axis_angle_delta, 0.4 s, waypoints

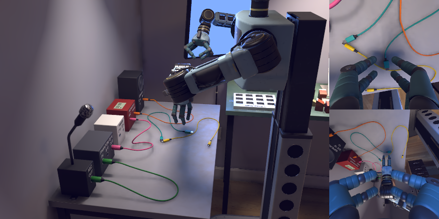R 270 -326 284, 20 58 -79, -95 33 0, 23, tips 19 -20 109, 19 20 109, -19 20 109, -19 -20 109. L 324 -120 70, 0 0 -100, -33 -95 0, 30, tips 19 23 131, 19 -23 131, -19 -23 131, -19 23 131. Base. Camera 240 1222 717, 11 -91 -41, -99 -11 -2

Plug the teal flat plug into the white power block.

right position: 0.0 0.0 0.0; index: 0.0 0.0 0.0; middle: 0.0 0.1 0.0; ring: 0.0 0.0 0.0
left position: -0.3 -0.4 -2.1; rotation: -0.04 0.00 1.00 9.0; gripper: 3.0; index: 0.0 0.0 0.0; middle: 0.0 0.0 0.0; ring: 0.0 0.0 0.0
base: 0.0 0.0 0.0
